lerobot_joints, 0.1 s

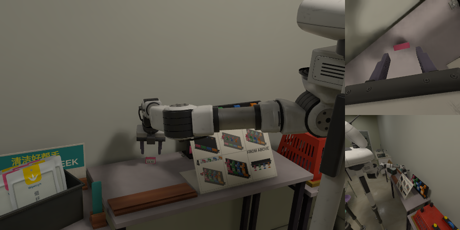R joints -50 84 101 81 91 58 9, 868 38 66, 25 -23 -94, -65 -76 1, 57. Torso joints 628. Base. Camera -145 892 702, 68 -65 -34, -68 -73 4
{"j1.pos": -49.6, "j2.pos": 83.6, "j3.pos": 101.4, "j4.pos": 81.3, "j5.pos": 91.0, "j6.pos": 58.3, "j7.pos": 9.0, "grip.pos": 51, "t1.pos": 628.0, "forward.pos": 0.0, "left.pos": 0.0, "turn_left.pos": 0.0}

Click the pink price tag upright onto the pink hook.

{"j1.pos": -49.7, "j2.pos": 83.1, "j3.pos": 102.0, "j4.pos": 81.3, "j5.pos": 91.8, "j6.pos": 57.3, "j7.pos": 8.8, "grip.pos": 51, "t1.pos": 628.1, "forward.pos": 0.0, "left.pos": 0.0, "turn_left.pos": 0.0}
